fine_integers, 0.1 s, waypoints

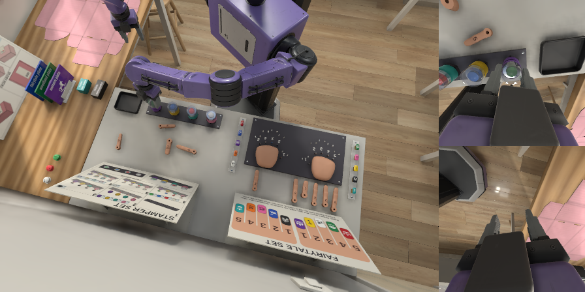R 400 -360 132, -1 0 -100, 87 -50 0, 58. L 510 -88 70, 9 3 -100, 34 -94 1, 43. Base. Camera 576 473 984, -16 -24 -96, -77 64 -3
39956,-35979,13189,-27196,-15677,69,5751,51035,-8787,6954,-30805,-5354,-1529,4287,0,0,0

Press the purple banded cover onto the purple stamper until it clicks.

39960,-36026,13200,-27157,-15707,82,5751,51081,-8834,7069,-30736,-5531,-1445,3271,20,0,-14
